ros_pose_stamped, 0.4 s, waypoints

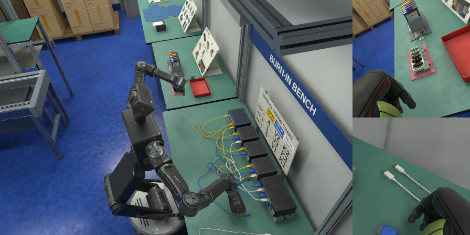R 387 -549 49, 27 -6 -96, -22 -98 0, 19, tips 15 23 124, 15 70 125, 6 43 74, -10 41 66, -21 39 60. L 427 404 171, 17 1 -99, 1 -100 0, 9, tips 15 -30 124, 15 -64 125, 6 -43 74, -10 -41 66, -21 -39 60. Base. Camera -103 -1103 1498, 21 68 -70, 93 -37 -8
right_pose: {position: {x: 0.3874, y: -0.5495, z: 0.0492}, orientation: {x: 0.984, y: -0.108, z: 0.139, w: 0.016}}
right_gripper: {position: 0.0186}
right_thumb: {thumb_x: 0.0149, thumb_y: 0.0232, thumb_z: 0.1244}
right_index: {index_x: 0.0150, index_y: 0.0701, index_z: 0.1251}
right_middle: {middle_x: 0.0064, middle_y: 0.0435, middle_z: 0.0742}
right_ring: {ring_x: -0.0099, ring_y: 0.0405, ring_z: 0.0658}
right_little: {little_x: -0.0211, little_y: 0.0387, little_z: 0.0597}
left_pose: {position: {x: 0.4267, y: 0.4042, z: 0.1712}, orientation: {x: -0.996, y: -0.003, z: -0.085, w: 0.002}}
left_gripper: {position: 0.0090}
left_thumb: {thumb_x: 0.0150, thumb_y: -0.0298, thumb_z: 0.1244}
left_index: {index_x: 0.0153, index_y: -0.0644, index_z: 0.1253}
left_middle: {middle_x: 0.0058, middle_y: -0.0431, middle_z: 0.0737}
left_ring: {ring_x: -0.0103, ring_y: -0.0407, ring_z: 0.0664}
left_little: {little_x: -0.0210, little_y: -0.0391, little_z: 0.0598}
base: {forward: 0.0000, left: 0.0000, turn_left: 0.000}

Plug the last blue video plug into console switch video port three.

right_pose: {position: {x: 0.4074, y: -0.5544, z: 0.0152}, orientation: {x: 0.986, y: -0.101, z: 0.132, w: 0.014}}
right_gripper: {position: 0.0187}
right_thumb: {thumb_x: 0.0151, thumb_y: 0.0240, thumb_z: 0.1244}
right_index: {index_x: 0.0146, index_y: 0.0706, index_z: 0.1257}
right_middle: {middle_x: 0.0063, middle_y: 0.0434, middle_z: 0.0738}
right_ring: {ring_x: -0.0099, ring_y: 0.0406, ring_z: 0.0656}
right_little: {little_x: -0.0208, little_y: 0.0386, little_z: 0.0597}
left_pose: {position: {x: 0.4270, y: 0.4043, z: 0.1710}, orientation: {x: -0.996, y: -0.003, z: -0.085, w: 0.002}}
left_gripper: {position: 0.0085}
left_thumb: {thumb_x: 0.0148, thumb_y: -0.0296, thumb_z: 0.1245}
left_index: {index_x: 0.0151, index_y: -0.0642, index_z: 0.1252}
left_middle: {middle_x: 0.0057, middle_y: -0.0432, middle_z: 0.0738}
left_little: {little_x: -0.0207, little_y: -0.0391, little_z: 0.0600}
base: {forward: 0.0002, left: 0.0000, turn_left: 0.001}
